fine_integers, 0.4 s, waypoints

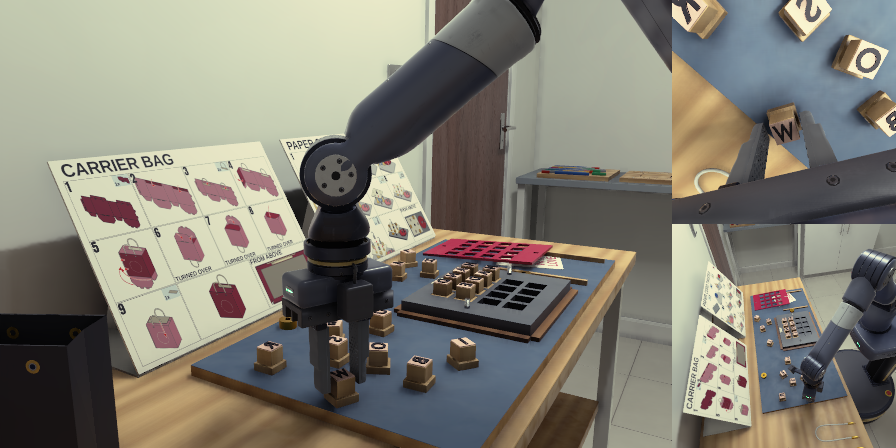R 480 286 45, -1 -1 -100, -45 -89 1, 34. Base. Camera 154 784 337, 54 -82 -20, -84 -55 -1
47962,28563,4478,30467,-7282,-123,3377,0,0,0

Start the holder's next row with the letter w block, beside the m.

47961,28561,4399,30463,-7275,-131,0,-13,2,3
